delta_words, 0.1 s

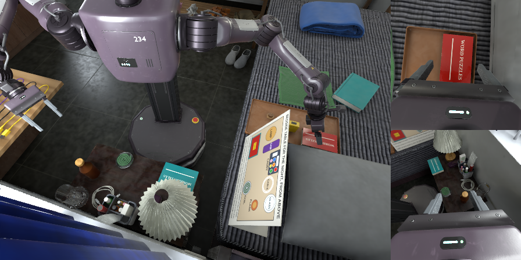R -543 617 414, 56 71 -43, -60 0 -80, 70. L 571 834 486, 47 87 -17, -31 -2 -95, 110. Base. Camera 973, -1 86 51, 100 1 0

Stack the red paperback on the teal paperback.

R right 0 tipaway 0 L left 1 down 7 near 1 tipaway 1 B500500500
